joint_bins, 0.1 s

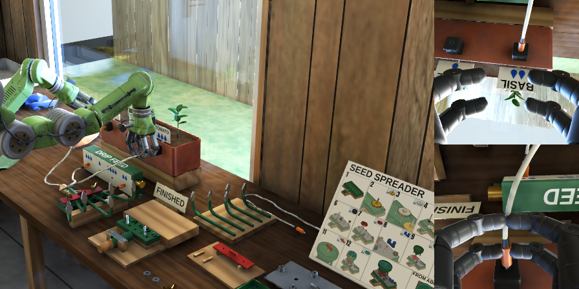R joints -5 29 43 37 126 140 41, 630 -153 955, -2 0 -100, 0 100 0, 0, tips 18 -7 130, 18 7 129, -18 10 128, -18 -11 128. L joints -8 -14 54 92 148 102 67, 608 121 1055, 73 -10 -67, 4 99 -10, 41, tips 18 28 130, 18 -29 130, -18 -29 130, -18 29 131. Torso joints 728. Base. Camera -473 -1643 1798, 64 66 -40, 72 -69 2

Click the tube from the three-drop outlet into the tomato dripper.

128 132 124 127 130 126 130 0 128 128 128 128 128 128 128 128 128 128 128 128 128 128 128 128 128 128 128 84 128 128 128 128 128 128 128 128 128 128 128 128 128 128 128 128
